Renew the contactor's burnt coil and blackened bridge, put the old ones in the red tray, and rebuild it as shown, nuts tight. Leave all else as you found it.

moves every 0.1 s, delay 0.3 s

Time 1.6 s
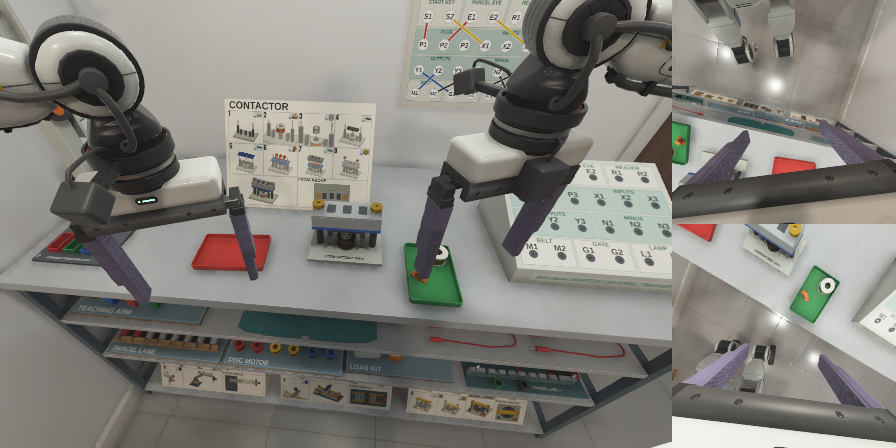C542 R543579318500600500596500529128e613523295 L452586312500600500404500471128e393519265 E484542

hold
B501500496
B504500487
B509500473
L501500501 B513500460
R501501501 B516499449
L501500501 B519499440
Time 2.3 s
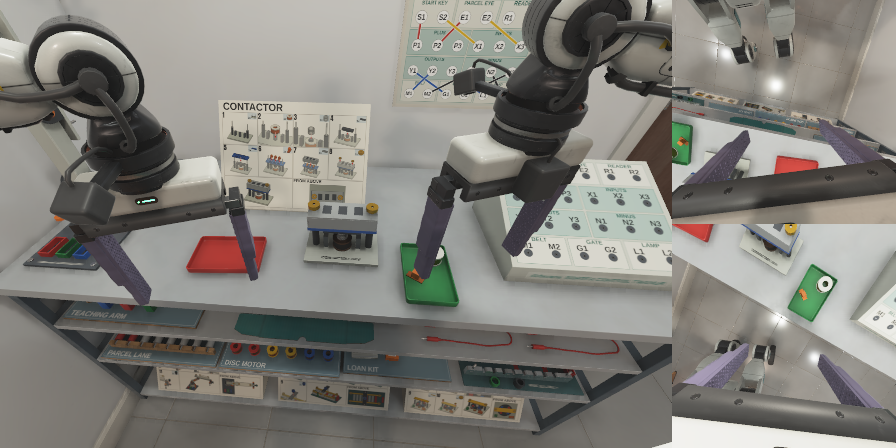C542 R543579318500600500596500529128e612523296 L452586312500600500404500471128e393519263 E484542

B522499433
R501500500 B523498429
B524498427
B523498427
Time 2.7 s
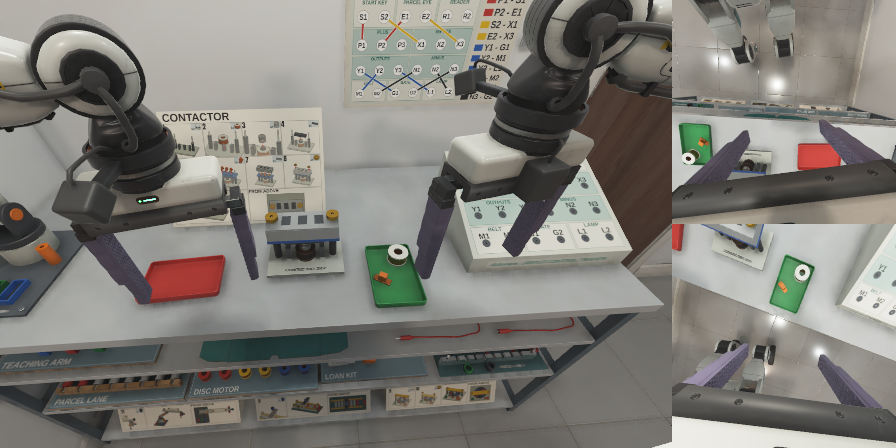C542 R543579318500600500596500529128e612523297 L452586312500600500404500471128e393519261 E484542

B522499430
B520499435
B518499443
B515499453
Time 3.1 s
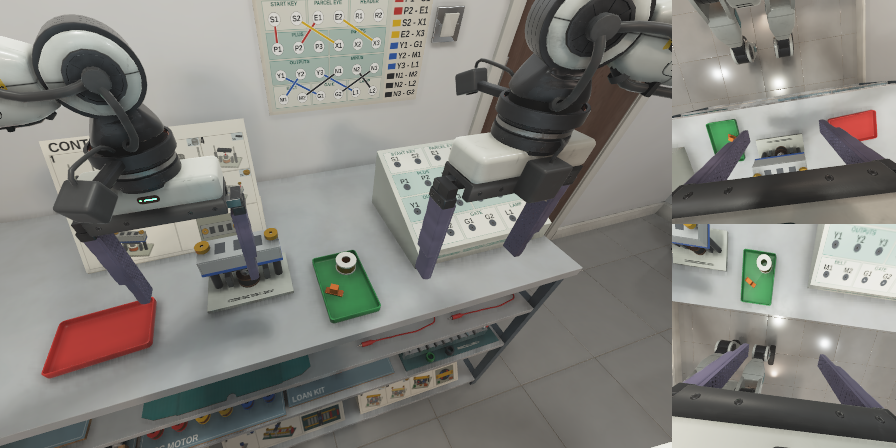C542 R543579318500600500596500529128e614523295 L452586312500600500404500471128e394519265 E484542

R499500500 B512500465
B507500477
L499500499
hold
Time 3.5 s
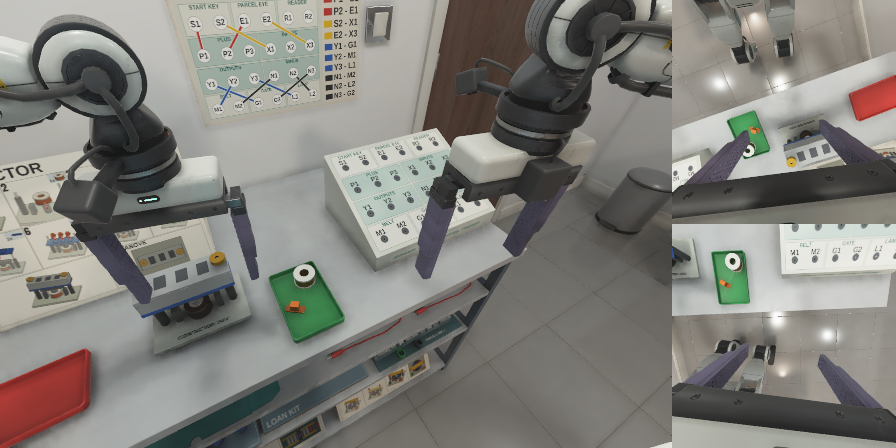C542 R543579318500600500596500529128e613523295 L452586312500600500404500471128e394519265 E484542

hold
R499500500 L499500500
hold
hold
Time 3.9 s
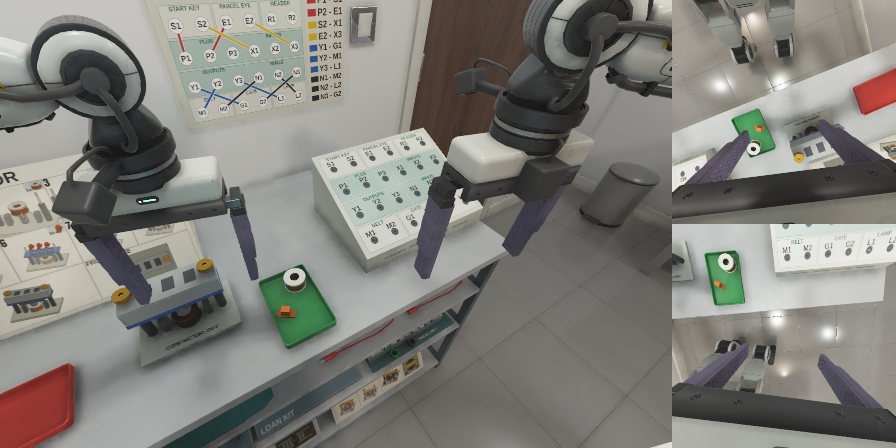C542 R543579318500600500596500529128e614523295 L452586312500600500404500471128e394519265 E484542

E501500
E516503
E544507
E578513
E606517
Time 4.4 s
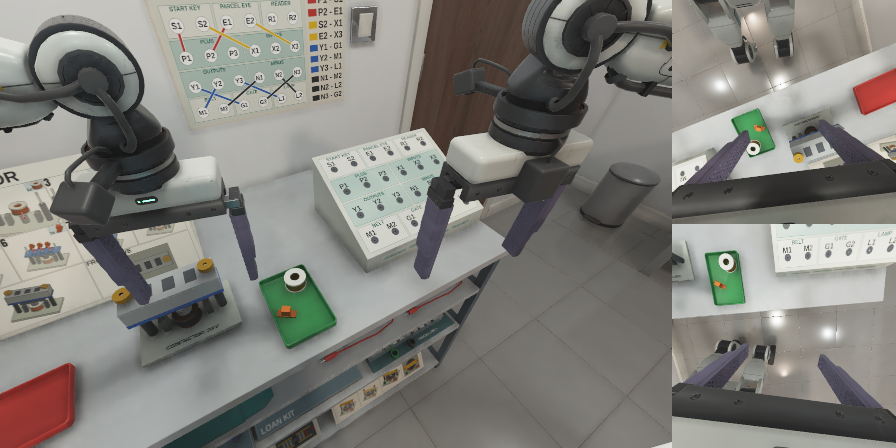C542 R543579317500600500596500528128e614523295 L452586312500600500404500472128e393519266 E484542

E622520
E621520
E603517
E570511
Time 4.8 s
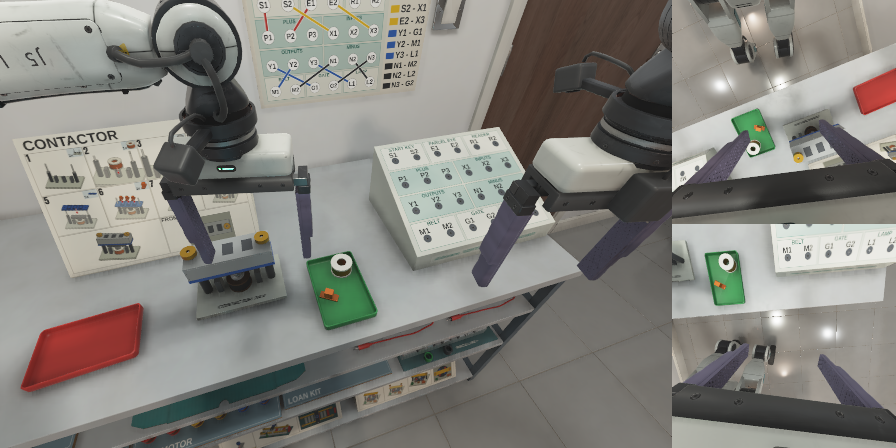C545 R569578298500600500600500495128e628522253 L482585323500600500400500505128e411518299 E504545

hold
hold
hold
hold
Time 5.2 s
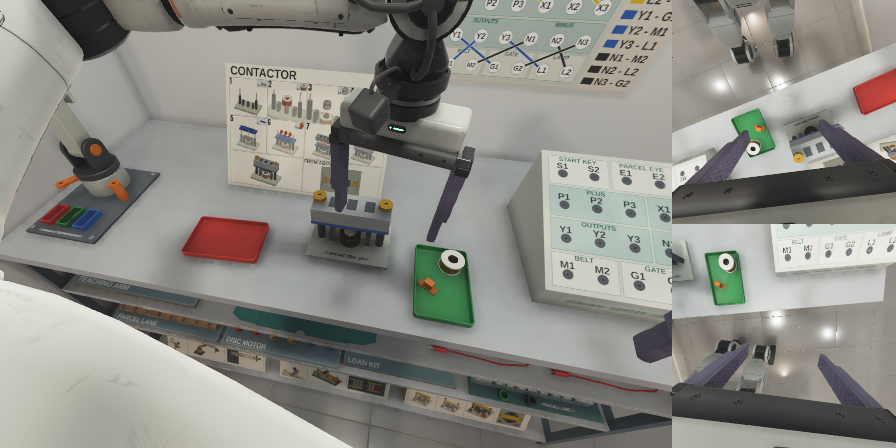C549 R591577263500600500588500453128e625521197 L522584323500600500412500547128e447516330 E528549

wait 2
L500501501500500500477
L503503508500503500500
L507506518500507500460
L511510530500516500460
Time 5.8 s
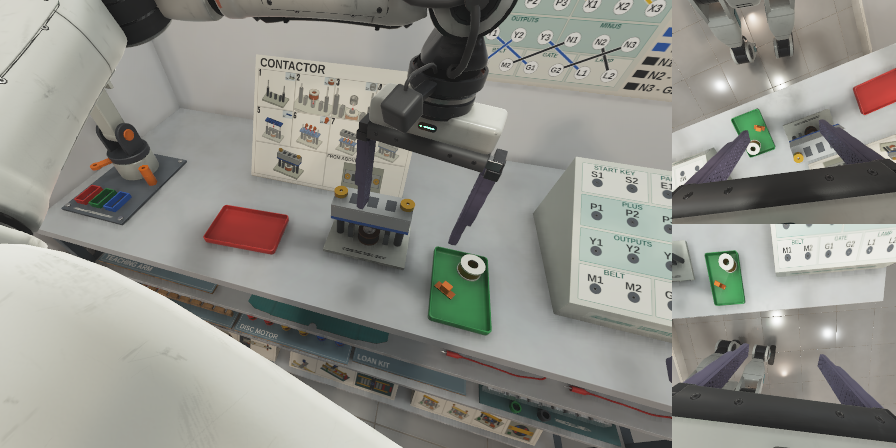C550 R591577261500600500588500452128e624521195 L523584322500600500412500548128e449516331 E529549

L514514539500525500460
L515514543500528500460
L514513541501526500471
L511510531501518499500
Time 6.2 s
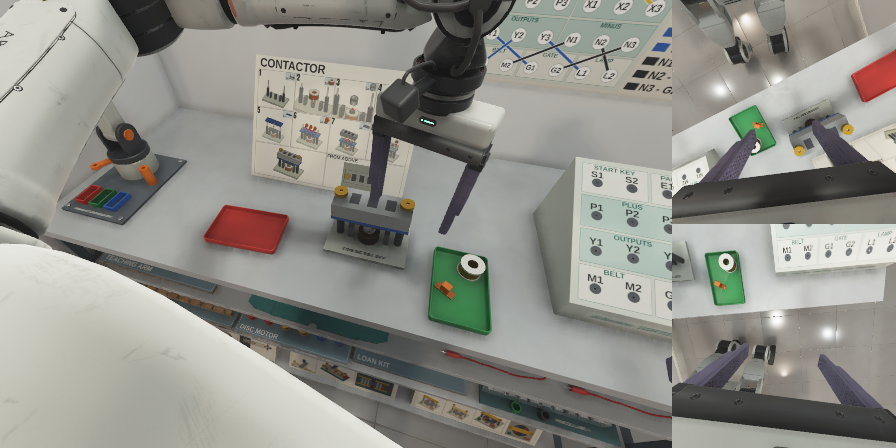C550 R591577261500600500588500452128e624521195 L527587332500600500422500563081e453521332 E529549

L508507520501509499500
L504503510
L501501503501501500500
hold
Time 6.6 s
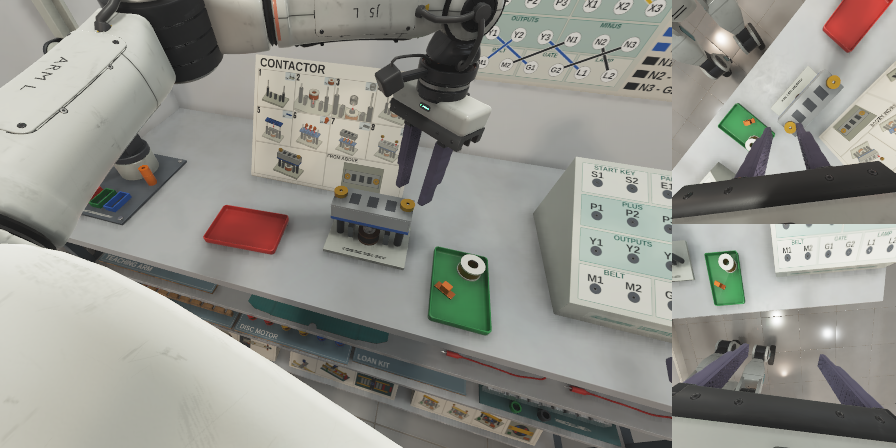C550 R591577261500600500588500452128e624521195 L532592347500600499447501585044e459526332 E529549

hold
L499507500501503500500
L498516501500506500500
L497523501500507500500
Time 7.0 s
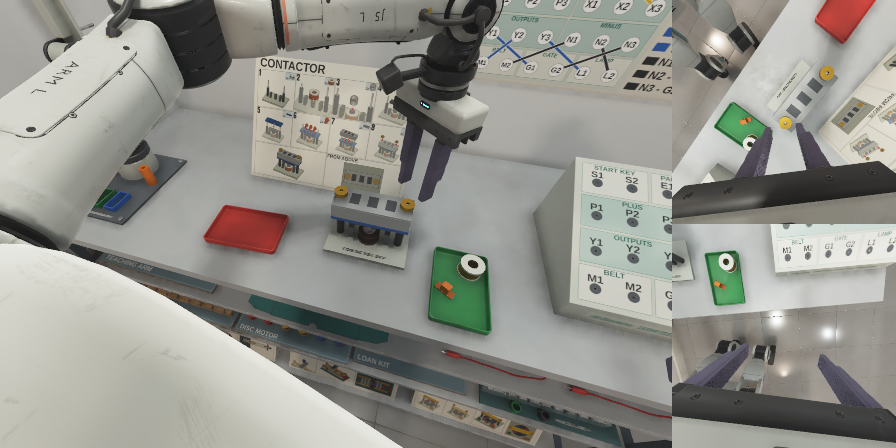C550 R591577261500600500588500452128e624521195 L533593349500600500448500586044e460526332 E529549

L498524501500507500500
L499520500
L500514501
L500507500
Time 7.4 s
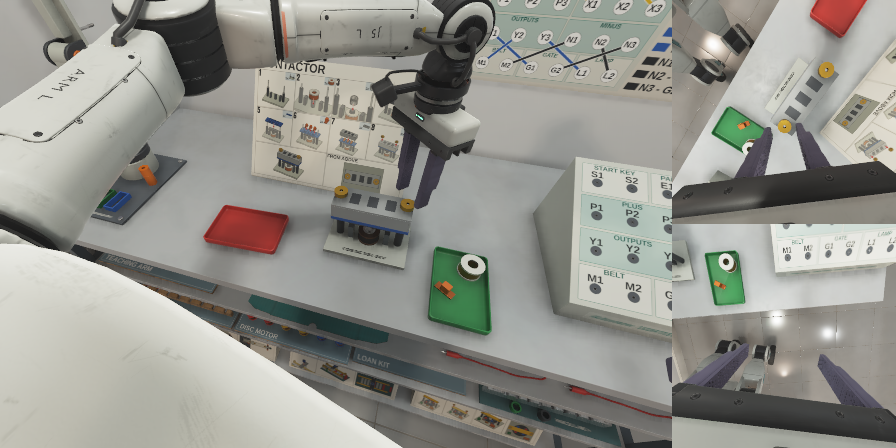C550 R591577261500600500588500452128e624521195 L532600349500600500456500590044e459530333 E529549

hold
hold
L500500500500501500460
L500500500500501500460
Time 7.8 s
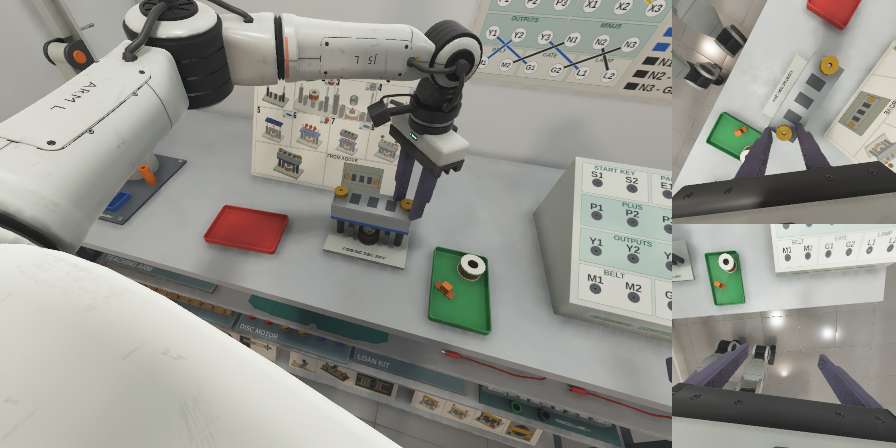C550 R591577261500600500588500452128e624521195 L532605349500600500458500591044e459532333 E529549

L500500500500500500460
hold
L500500500500500500473
hold
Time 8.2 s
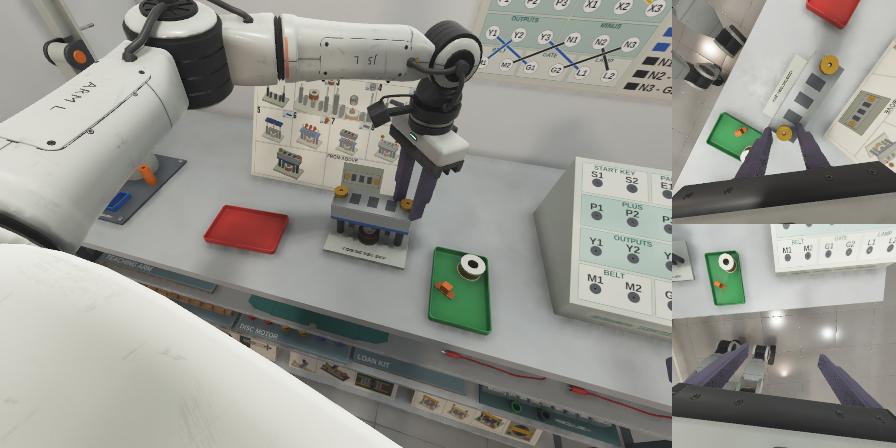C550 R591577261500600500588500452128e624521195 L532605349500600500458500591027e459532333 E529549

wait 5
L500500500500480500500e500494499
L500500500500460500500
L500500500500450499500
L500500500500446499500
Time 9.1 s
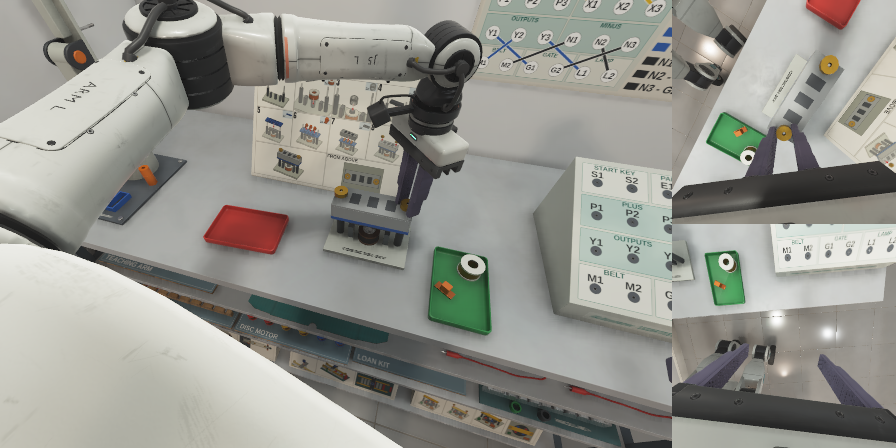C550 R591577261500600500588500452128e624521195 L532605349500600500448500585027e459531333 E529549

L500500500500444500500
L500500500500443500500
L500500500500443499500
L500500500500443499500
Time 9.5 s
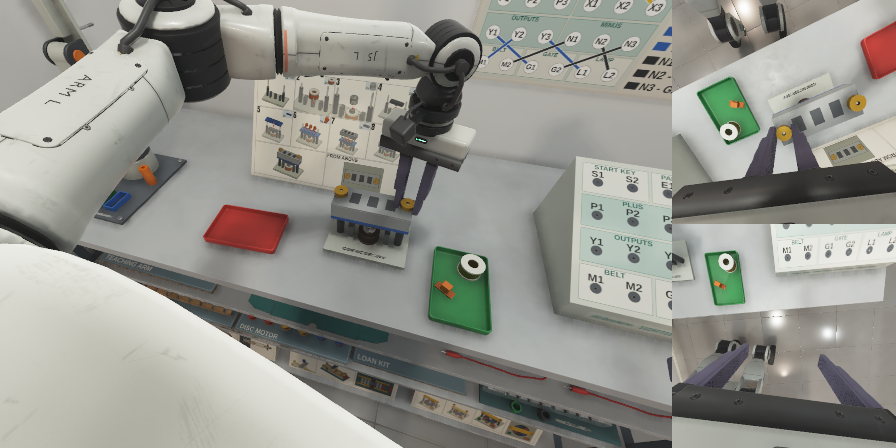C550 R591576261500600500588500452128e624521195 L532605349500600500405500532027e459530333 E529549

L500500500500443499500e499493499
L500500500500443499500
L500500500500443500500
L500500500500443500500
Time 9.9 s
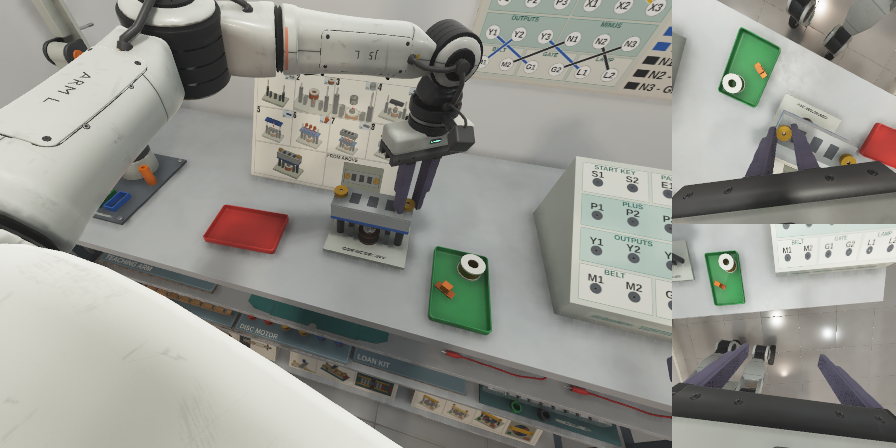C550 R591576261500600500588500452128e624521195 L532605349500600500420500440027e459528332 E529549

L500500500500443500500
L500500500500443500500
L500500500500443500500
L500500500500443500500e501491498
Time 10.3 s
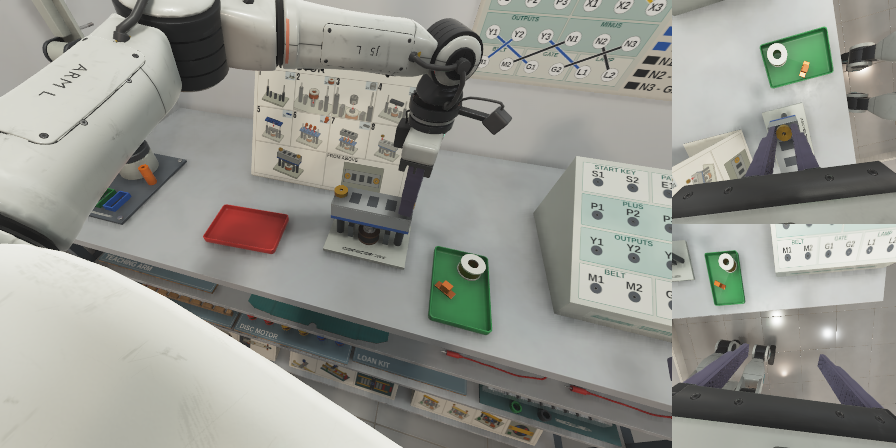C550 R591576261500600500588500452128e624521195 L532605349500600500484500401027e460526332 E529549

L500500500500443500500
L500500500500443500500
L500500500500443500500
L500500500501443500500
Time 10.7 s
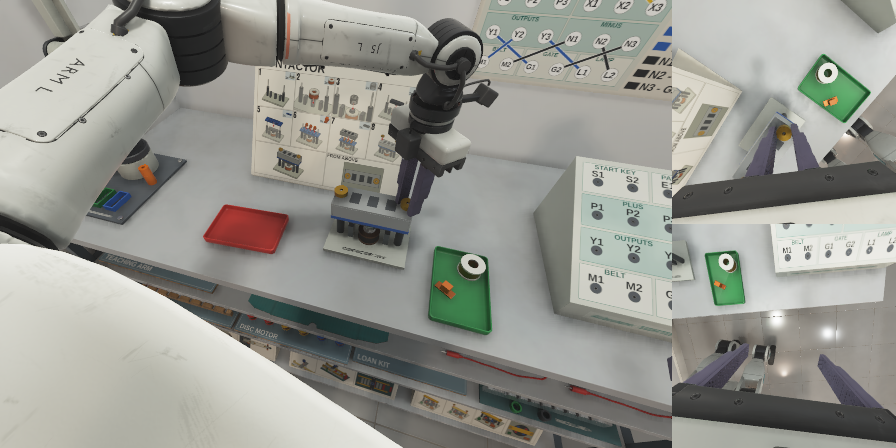C550 R591577261500600500588500452128e624521195 L532605350500600500572500431027e460524331 E529549

L500500500501443500500
L500500500500443500500
L500500500500443500500
L500500500500444500500e503489496
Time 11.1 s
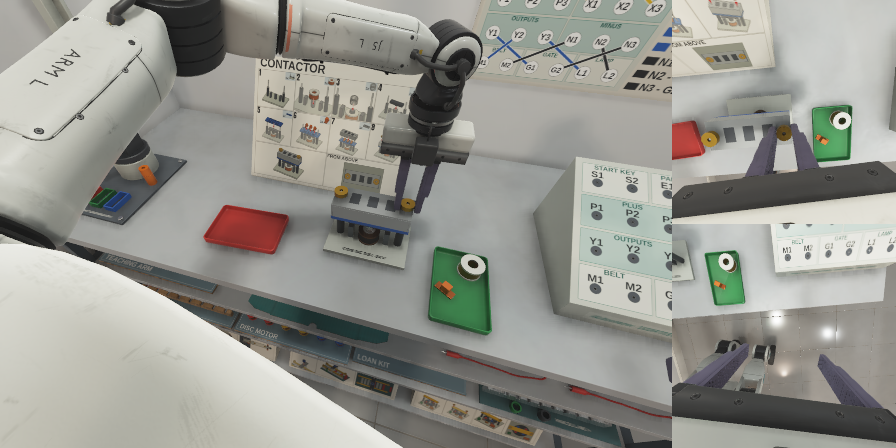C550 R591577261500600500588500452128e624521195 L532605350500600500600500500027e461522331 E529549

L500500500500444499500
L500500500500445500510
L500500500500456500500
L500500500500469500500
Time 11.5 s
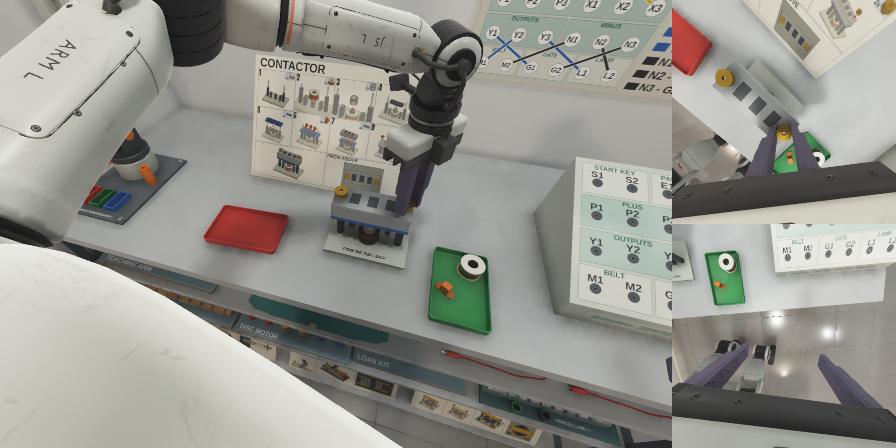C550 R591577261500600500588500452128e624521195 L532605350500600500565500576027e462518330 E529549

L500500500500484500500
hold
hold
L500500500500500500500
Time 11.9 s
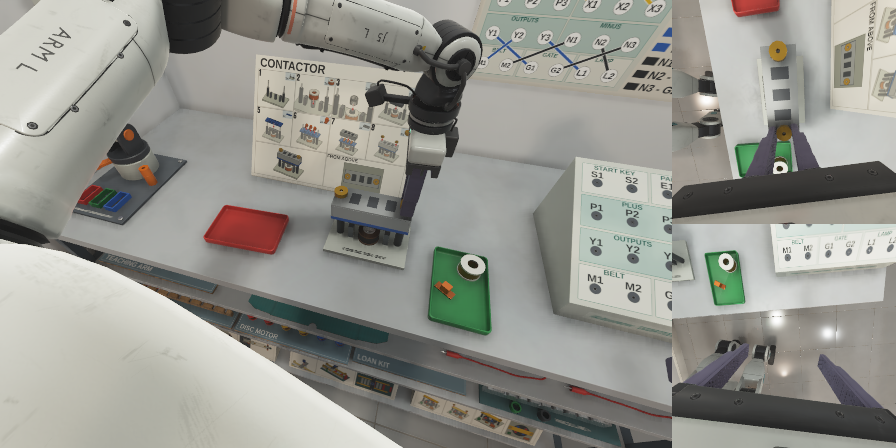C550 R591577261500600500588500452128e624521195 L532605350500600500511500599037e463516329 E529549

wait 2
L500500500500520500500
L500500500500540500500
L500500500500550500500
L500500500500554500500
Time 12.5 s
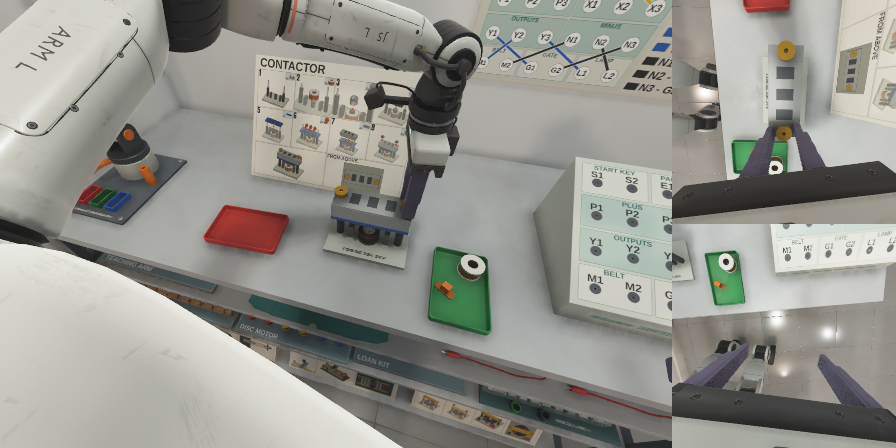C550 R591577261500600500588500452128e624521195 L532605350500600500531500595037e463517329 E529549

L500500500500555500500
L500500500500556500500
L500500500500556500500
L500500500501556500500
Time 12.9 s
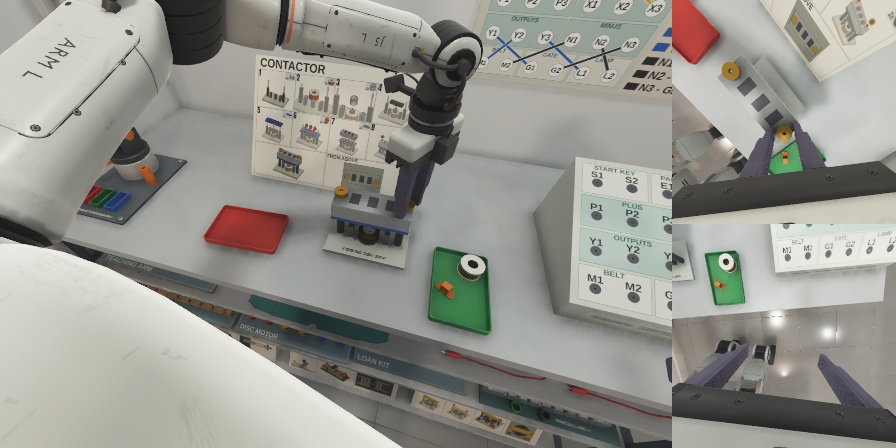C550 R591577261500600500588500452128e624521195 L532605349500600500590500543037e461520330 E529549

L500500500500556500500
L500500500500556500500e499503501
L500500501500556500500
L500500500500556500500
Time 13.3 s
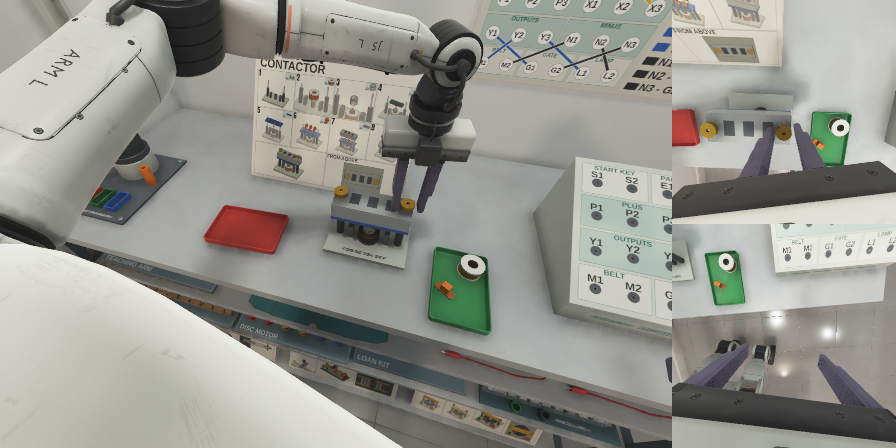C550 R591577261500600500588500452128e624521195 L532605349500600500592500460037e460524331 E529549

L500500500500556500500
L500501500500556500500
L501500500500556500500
L500500500500557500500
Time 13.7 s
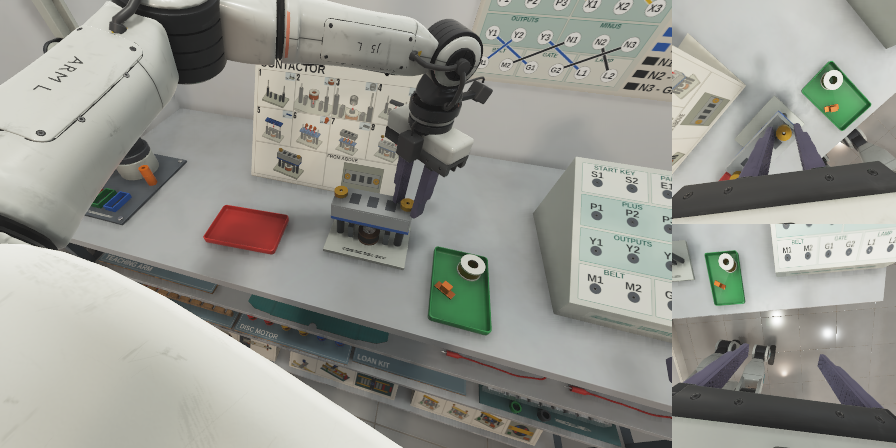C550 R591577261500600500588500452128e624521195 L532605350500600500540500408037e460525332 E529549

L499500500500557500500
L500500500500556500500e499500500
L500500500500556501500
L501500500500556501500
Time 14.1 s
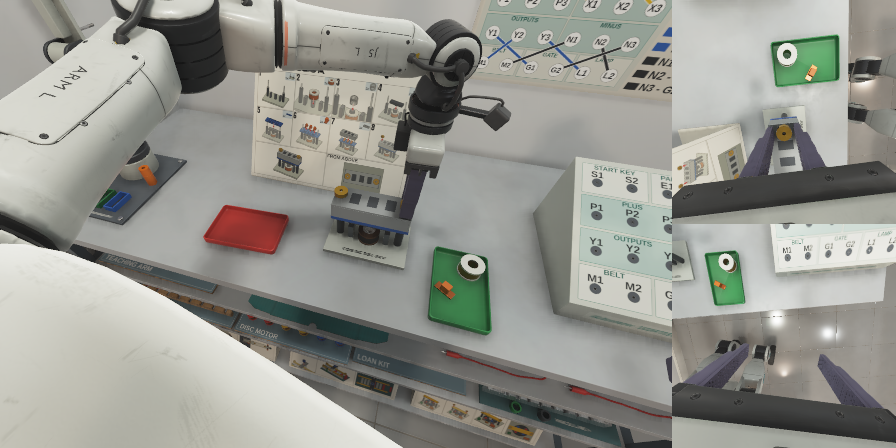C550 R591577261500600500588500452128e624521195 L532605349500600500456500410037e459528333 E529549

L501500500500556500500
L500500500500556500500
L499500500500556500500
L500500500500556500500
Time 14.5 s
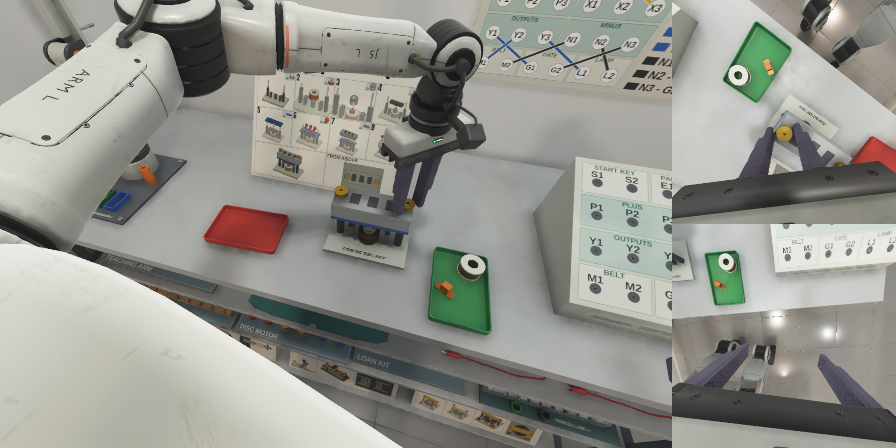C550 R591577261500600500588500452128e624521195 L532605349500600500401500484037e459529333 E529549

L500500500500556500500
L500501500500554501463
L500500500501544501500
L500500500500531500500e501499500
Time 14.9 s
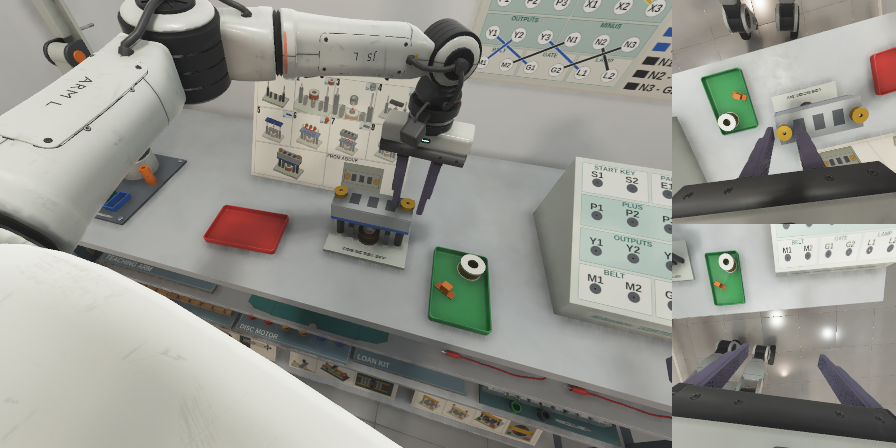C550 R591577261500600500588500452128e624521195 L532605349500600500417500555037e459531333 E529549

L500500500500516500500
hold
hold
hold
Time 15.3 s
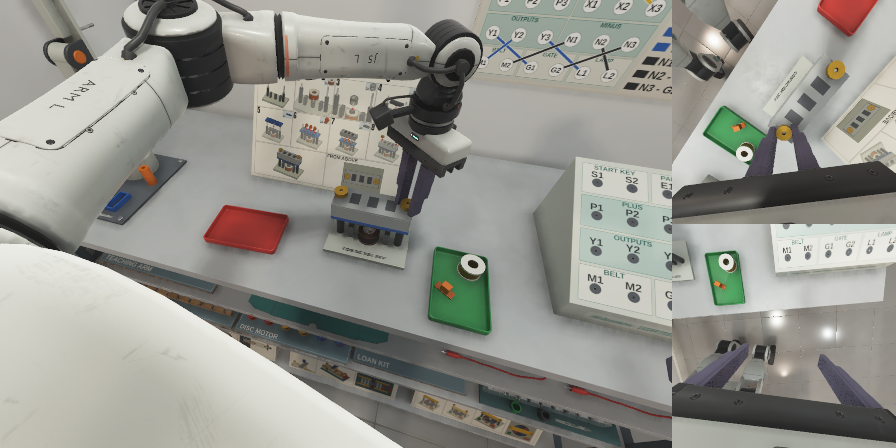C550 R591577261500600500588500452128e624521195 L532605350500600500453500588027e459532333 E529549

hold
L500500500500480500500
L500500500500460500500
L500500500500450499500
L500500500500446499500
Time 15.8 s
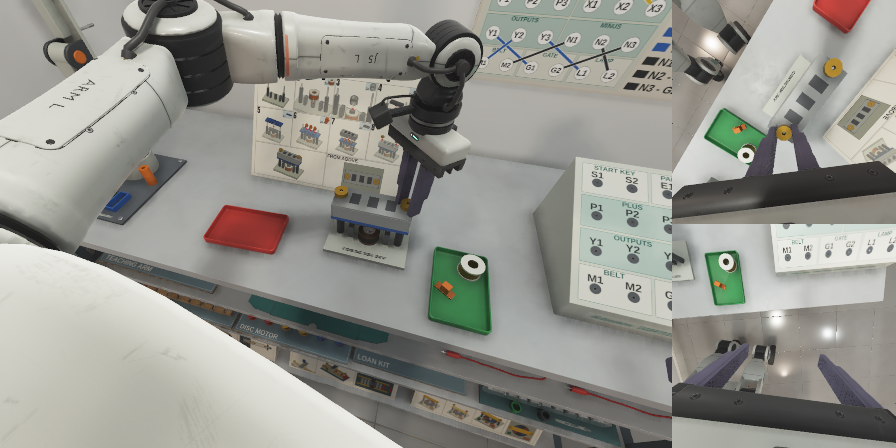C550 R591577261500600500588500452128e624521195 L532605350500600500436500577027e459532333 E529549

L500500500500445500500e500495499
L500500500500444500500
L500500500500444499500
L500500500500444499500
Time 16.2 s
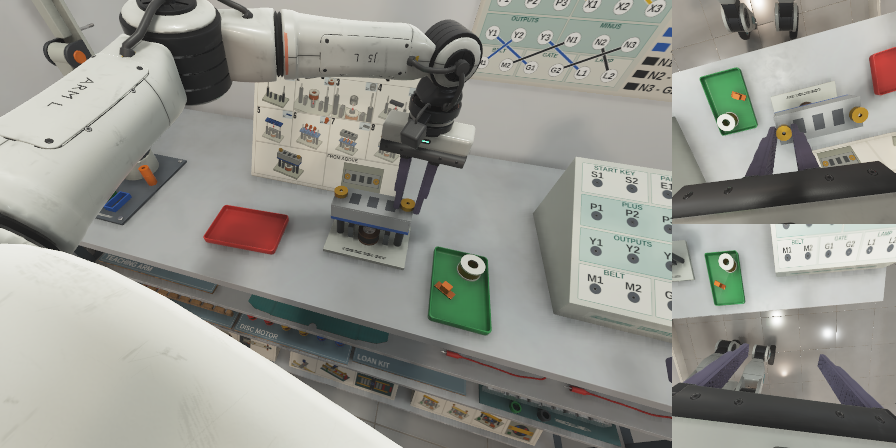C550 R591577261500600500588500452128e624521195 L532605350500600500401500517027e459530333 E529549

L500500500500444499500e499493499
L501500500500443499500
L501500500500443499500
L501500500500444499500
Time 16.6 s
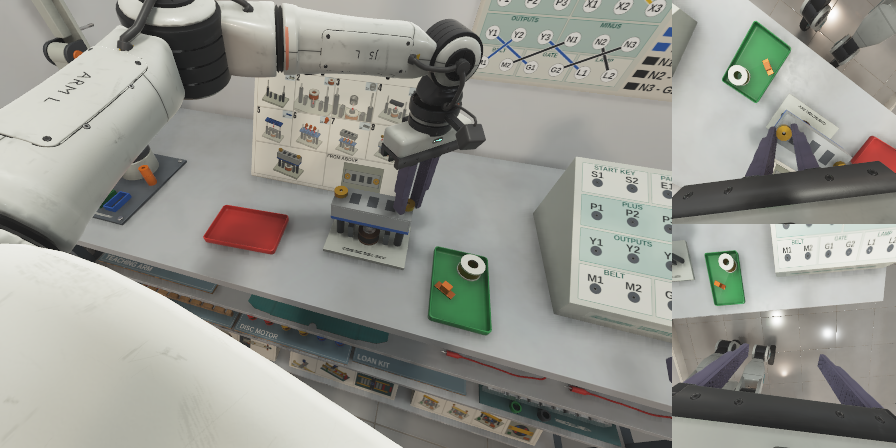C550 R591577261500600500588500452128e624521195 L532605350500600500423500437027e459528332 E529549

L501500500500444500500
L501500500500444500500
L500500500500444500500
L500500500501444500500
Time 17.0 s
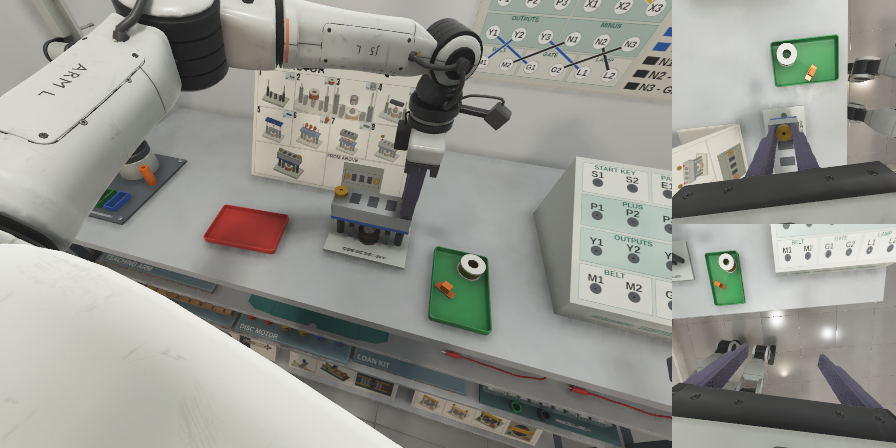C550 R591576261500600500588500452128e624521195 L532605350500600500498500400027e460527332 E529549

L501500500501444500500e502492498
L501500500500444500500
L501500500500444500500
L500500500501443500500
